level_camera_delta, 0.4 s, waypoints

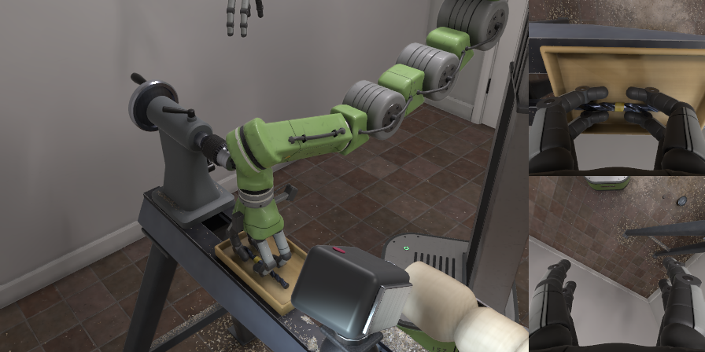R -71 496 1421, 0 100 0, -29 0 -96, 126, tips 18 -74 147, 18 74 147, -18 74 147, -18 -74 147. L -41 710 724, -2 100 -1, 62 0 -79, 22, tips 19 19 130, 18 -19 130, -18 -19 131, -18 18 130. Camera 1649, -3 58 82, 100 4 0

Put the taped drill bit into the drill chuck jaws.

R500500500500500500500 L508500506501500499499t500500499i500500500m500499500r500500500
